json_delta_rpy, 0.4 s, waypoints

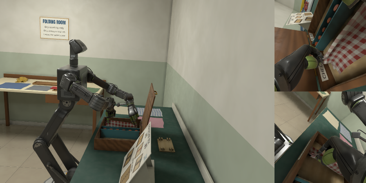R 313 -27 86, 1 0 -100, 0 100 0, 0, tips 15 32 124, 18 46 124, 6 45 63, -10 43 56, -22 42 51. L 530 -21 85, 43 0 -90, 0 100 0, 0, tips 17 -51 122, 24 -64 125, 6 -59 125, -10 -43 56, -22 -42 50. Base. Camera 513 -1852 777, 1 97 -23, 100 1 6

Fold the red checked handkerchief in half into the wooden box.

{"right": {"position": {"x": 0.1, "y": 40.0, "z": 39.7}, "rotation": {"roll": 0.0, "pitch": 0.1, "yaw": 0.0}, "thumb": {"thumb_x": 2.1, "thumb_y": 17.9, "thumb_z": -6.0}, "index": {"index_x": 2.7, "index_y": -16.1, "index_z": -8.0}, "middle": {"middle_x": 0.0, "middle_y": 0.0, "middle_z": -0.1}, "ring": {"ring_x": 0.0, "ring_y": -0.1, "ring_z": 0.1}, "little": {"little_x": 0.6, "little_y": -0.8, "little_z": 0.3}}, "left": {"position": {"x": 1.8, "y": 39.6, "z": 40.1}, "rotation": {"roll": 0.0, "pitch": 0.2, "yaw": 0.0}, "thumb": {"thumb_x": -0.1, "thumb_y": -7.3, "thumb_z": -3.2}, "index": {"index_x": -0.9, "index_y": 5.0, "index_z": -1.3}, "middle": {"middle_x": 0.0, "middle_y": 5.9, "middle_z": -2.2}, "ring": {"ring_x": -0.5, "ring_y": 0.5, "ring_z": -0.4}, "little": {"little_x": 0.4, "little_y": 0.0, "little_z": -0.1}}}
